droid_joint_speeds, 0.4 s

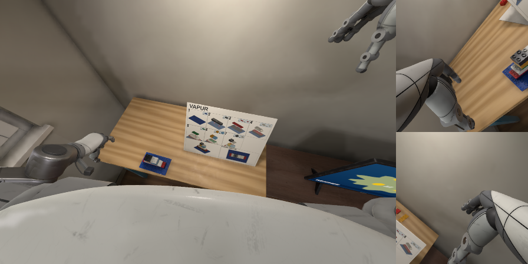R joints 50 80 -6 141 85 -104 66, 510 -319 575, -1 -1 -100, 100 0 -1, 104, tips 9 -10 133, 25 112 135, 7 113 135, -11 113 131. L joints -32 104 -39 138 -28 -44 100, 326 444 193, 2 24 -97, -98 18 2, 58, tips 10 0 134, 16 -102 135, 7 -47 80, -11 -43 71. Torso joints 802. Base. Head 6 60. Camera 149 7 764, 48 5 -88, 10 -100 0

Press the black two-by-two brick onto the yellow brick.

done
